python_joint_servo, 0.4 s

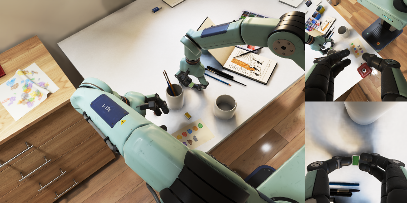R joints -31 64 -26 72 -12 62 -19, 688 -28 3, 0 0 -100, 96 29 0, 18, tips 0 -22 159, 15 19 160, -15 18 160. L joints 15 18 3 94 -18 96 -80, 511 267 260, -15 -55 -82, -80 55 -23, 34, tips 0 29 177, 15 -27 178, -15 -27 178. Torso joints 406. Camera 165 466 975, 49 -26 -83, -60 -80 -10
right.servo_j([-0.542, 1.113, -0.453, 1.257, -0.209, 1.082, -0.337])
right.gripper.move(0.018)
right.move_thumb(0.000, -0.022, 0.159)
right.move_index(0.015, 0.019, 0.160)
right.move_middle(-0.015, 0.018, 0.160)
left.servo_j([0.256, 0.311, 0.052, 1.633, -0.314, 1.677, -1.404])
left.gripper.move(0.034)
left.move_thumb(0.000, 0.029, 0.177)
left.move_index(0.015, -0.027, 0.178)
left.move_middle(-0.015, -0.027, 0.178)
torso.move(0.406)

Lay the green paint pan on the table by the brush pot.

right.gripper.move(0.014)
right.move_thumb(0.000, -0.020, 0.157)
right.move_index(0.015, 0.016, 0.159)
right.move_middle(-0.015, 0.016, 0.160)
